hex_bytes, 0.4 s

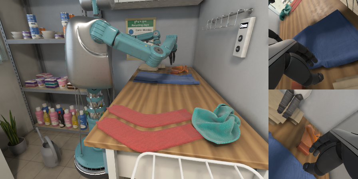R 301 193 1117, 12 98 15, 38 -18 91, 30, tips 15 24 124, 21 69 125, 4 70 125. L 194 196 1263, 0 98 20, -8 -20 98, 30, tips 15 -24 124, 21 -70 125, 4 -69 126. Base. Camera 1163, -1 36 93, 100 2 0

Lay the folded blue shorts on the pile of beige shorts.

7A246D6AA91783A8CEAEF8008008008008008008008008007E57CB738933828789AF0800800800800800800800800800800800800
